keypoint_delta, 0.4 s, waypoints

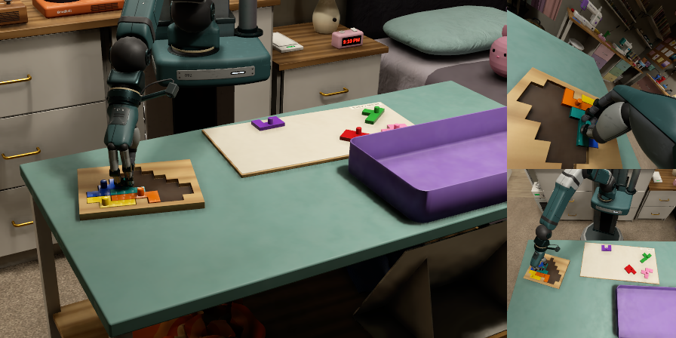R -233 681 1299, 3 100 -5, -19 -4 -98, 4, tips 15 36 124, 24 53 125, 7 57 125. Camera 712, 1 45 89, 100 -1 0

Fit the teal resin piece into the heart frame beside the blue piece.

R500500500503500514497499486t500492500i500511500m500509500
